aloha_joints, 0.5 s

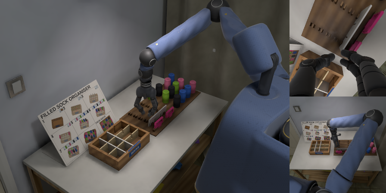R joints 115 22 -124 108 -61 15 -47, 718 -67 901, -1 -1 -100, -77 -64 2, 15, tips 0 -20 176, 15 18 178, -15 18 178. Torso joints 647. Base. Camera -331 873 1960, 62 -55 -56, -66 -75 0
[2.000, 0.378, -2.161, 1.892, -1.070, 0.255, -0.812, 0.10, 0.000, -0.020, 0.176, 0.015, 0.018, 0.178, -0.015, 0.018, 0.178, 0.647, 0.000, 0.000, 0.000]

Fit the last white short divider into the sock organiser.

[1.987, 0.496, -2.168, 1.900, -1.103, 0.227, -0.560, 0.10, 0.000, -0.020, 0.176, 0.015, 0.018, 0.178, -0.015, 0.018, 0.178, 0.647, 0.000, 0.000, 0.000]
